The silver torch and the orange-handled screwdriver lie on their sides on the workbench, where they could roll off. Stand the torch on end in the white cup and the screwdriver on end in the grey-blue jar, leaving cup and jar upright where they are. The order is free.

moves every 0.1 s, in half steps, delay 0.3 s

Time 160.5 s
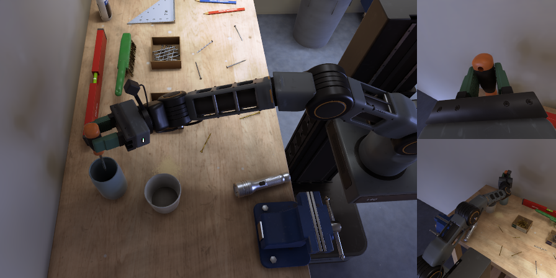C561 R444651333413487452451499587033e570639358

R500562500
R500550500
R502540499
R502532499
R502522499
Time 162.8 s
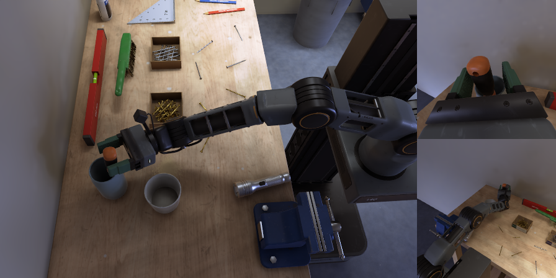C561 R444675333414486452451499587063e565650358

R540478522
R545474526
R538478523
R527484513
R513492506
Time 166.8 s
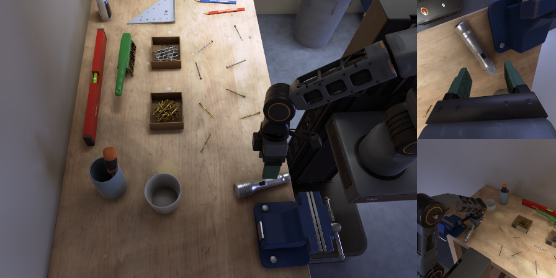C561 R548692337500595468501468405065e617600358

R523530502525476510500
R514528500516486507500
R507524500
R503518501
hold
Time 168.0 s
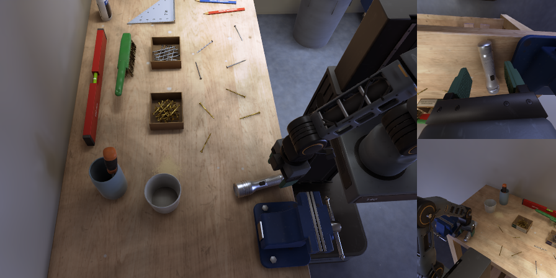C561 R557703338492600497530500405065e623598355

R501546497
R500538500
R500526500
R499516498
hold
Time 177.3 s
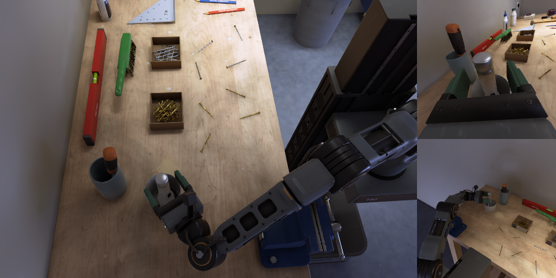C561 R479686323444503582583500557078e575652321

R539456445
R535460447
R527468460
R518480472
R509490487
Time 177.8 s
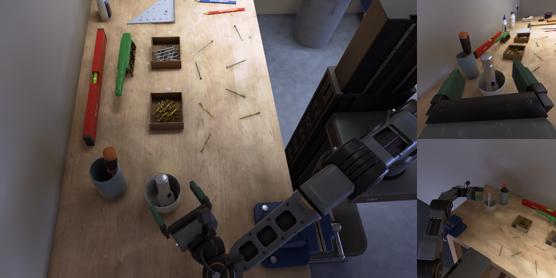C561 R488677311443503582582499557094e581647315

R502496496
hold
hold
hold
hold
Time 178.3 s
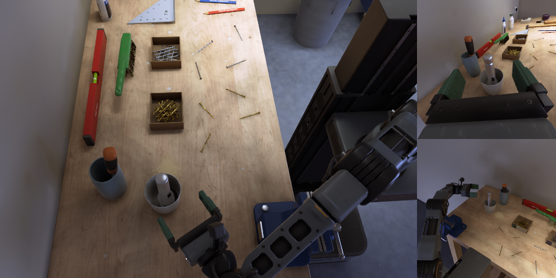C561 R492672304443503582582499557094e583645313

hold
hold
hold
hold
hold
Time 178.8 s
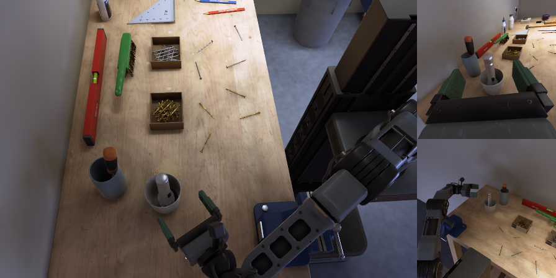C561 R492672304444503582583499557094e583646313

hold
hold
hold
hold
hold
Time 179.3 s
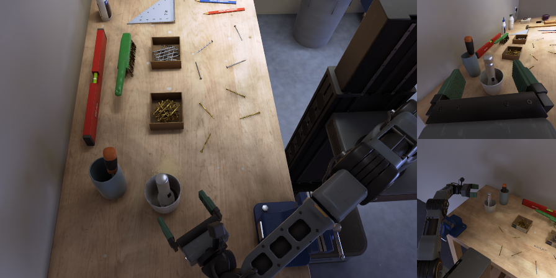C561 R492672304444503582583499557094e583646313

done
